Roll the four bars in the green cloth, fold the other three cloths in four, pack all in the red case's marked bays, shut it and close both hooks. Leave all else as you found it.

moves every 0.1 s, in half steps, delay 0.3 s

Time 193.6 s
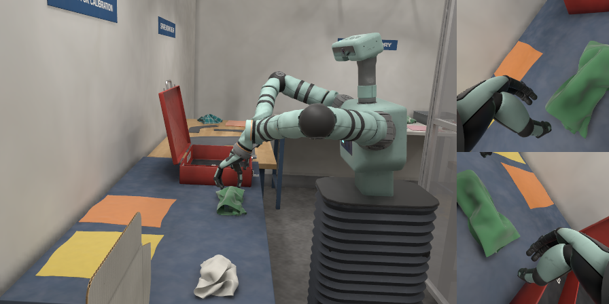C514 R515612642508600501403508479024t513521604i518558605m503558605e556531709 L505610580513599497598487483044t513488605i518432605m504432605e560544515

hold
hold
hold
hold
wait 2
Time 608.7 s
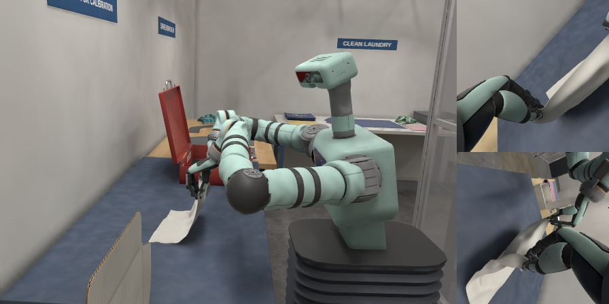C514 R484600568457590499502500400000t512534605i518545606m504545607e527575657 L483600523499600500600501498000t510465605i519461604m505458607e514571450

R520518501499500487500 L521518498
R517518500500500489500 L517516500
R515516500502500488500 L517516500
R513512501502500488500 L514514499
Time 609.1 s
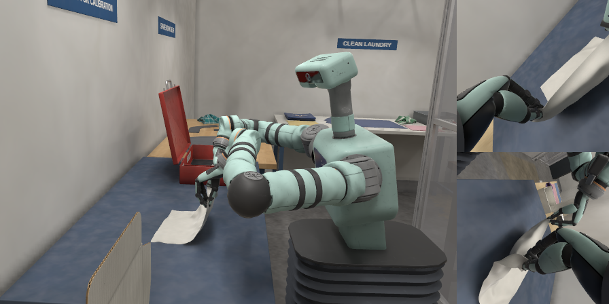C514 R491606567464593500502500400000t512534605i518545606m504545607e528576658 L489606523499600500600501498000t510465605i519461604m505458607e515573448

R509510501501500491500 L510510498
R506504500 L506504500
L504500499
hold
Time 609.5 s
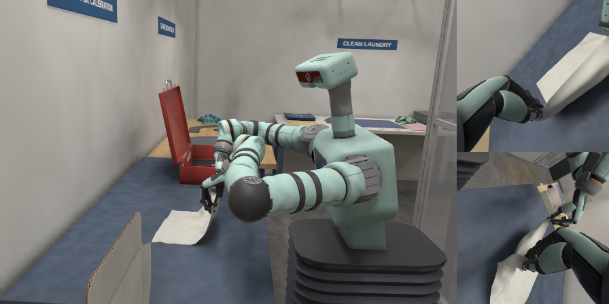C514 R494610568472596500502500400000t512534605i518545606m504545607e528578658 L493610523500600500600500498000t510465605i519461604m505458607e515575448

hold
R494494502501502497500 L494494500500502500500
R486490503500502494500 L484490502
R483488505499502492500 L475488503500502500500
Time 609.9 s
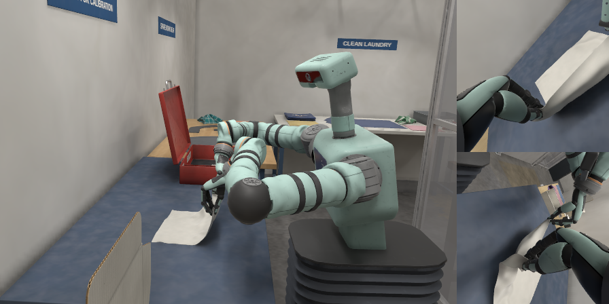C514 R494611567474597500502500400000t512534605i518545606m504545607e528578658 L493611523500600500600500498000t510465605i519461604m505458607e515576448

R479486506500504494500 L472486505500504500500
R476488505501504493500 L472488505
R474490506501504491500 L472492505500504500500
R472496505499504492500 L469496504500504500500e497526508
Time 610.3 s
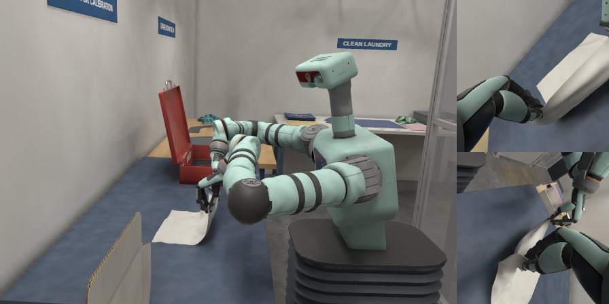C514 R491609568478598500500500400000t512534605i518545606m504545607e528577657 L489609524500600500600500496000t510465605i519461604m505458607e515576449

R472502505500502494500 L467500503500504500500
R469506504500502494500 L465504503499504498500
R465508503500504494500 L462508502500502496500
R465510505502504495500 L462512502500502496500
